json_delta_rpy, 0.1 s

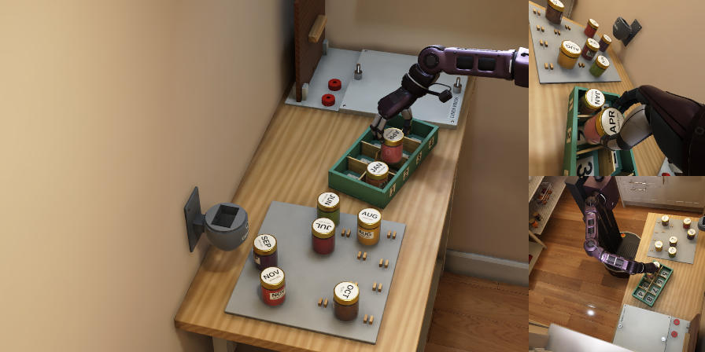R 538 -372 136, 0 0 -100, 71 71 0, 46, tips 13 10 104, 21 68 105, 5 68 105, -8 36 47, -18 35 43. Base. Camera 37 1151 1417, 37 -66 -66, -89 -45 -4

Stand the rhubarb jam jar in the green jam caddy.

{"arm": {"position": {"x": 0.8, "y": 0.3, "z": -6.6}, "grip": 0.38}}
